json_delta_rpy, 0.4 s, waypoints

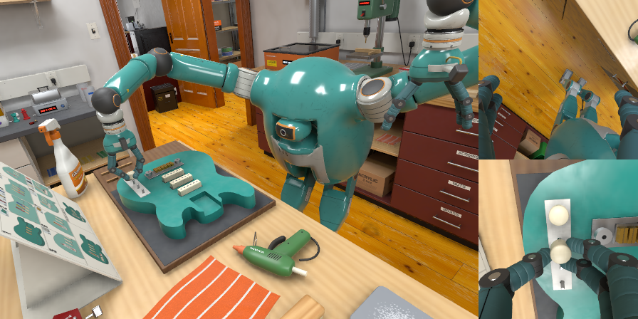R 579 -332 962, 0 -1 -100, -97 24 0, 10, tips 0 -14 144, 12 17 146, -12 9 145. L 287 380 1134, 0 1 -100, 50 -87 0, 126, tips 0 75 145, 12 -74 147, -12 -74 147. Base. Camera 959 438 1397, -67 -57 -48, -60 79 -11

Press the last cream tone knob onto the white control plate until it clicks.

{"right": {"position": {"x": -0.1, "y": -0.5, "z": -8.6}, "grip": 0.00, "thumb": {"thumb_x": 0.0, "thumb_y": 12.1, "thumb_z": -5.1}, "index": {"index_x": 0.0, "index_y": -16.4, "index_z": -6.3}, "middle": {"middle_x": 0.0, "middle_y": -3.2, "middle_z": -1.1}}, "left": {"position": {"x": 0.1, "y": 0.0, "z": -0.1}}, "base": {"forward": -0.1, "left": 0.0, "turn_left": 0.0}}
